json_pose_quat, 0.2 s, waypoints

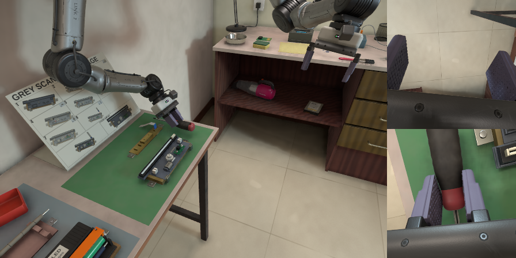R 106 -65 47, 59 27 -76, 42 -91 0, 27. L 512 184 333, 3 -33 -94, -94 -34 9, 94. Base. Camera 847 -447 621, -68 42 -60, 55 83 -4
{"right": {"position": [0.106, -0.065, 0.047], "rotation": [0.076, -0.916, -0.202, -0.338], "gripper": 0.027}, "left": {"position": [0.512, 0.184, 0.333], "rotation": [0.131, 0.810, -0.562, 0.109], "gripper": 0.094}, "base": [0.000, 0.000, 0.000]}

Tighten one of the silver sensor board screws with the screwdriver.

{"right": {"position": [0.107, -0.067, 0.069], "rotation": [0.092, -0.896, -0.204, -0.383], "gripper": 0.000}, "left": {"position": [0.477, 0.151, 0.344], "rotation": [0.148, 0.758, -0.628, 0.092]}}
